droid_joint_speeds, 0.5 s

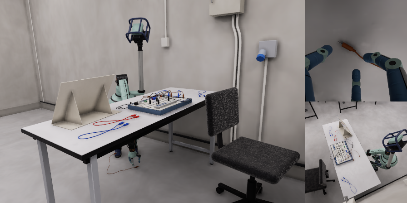R joints -7 106 54 10 13 69, 332 73 56, -12 5 -99, 30 -95 -9, 57, tips 0 -59 146, 22 12 146, -21 13 147. Torso joints 24. Base. Camera 2370 62 1174, -97 11 -23, 12 99 -3

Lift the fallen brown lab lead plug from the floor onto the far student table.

[-0.13, 0.22, -0.31, -0.15, 0.02, 0.27, 0.60, 0.000, 0.000, 0.000, 0.000, 0.000, 0.000, 0.000, 0.000, 0.000, 0.000, 0.000, 0.000, 0.000]
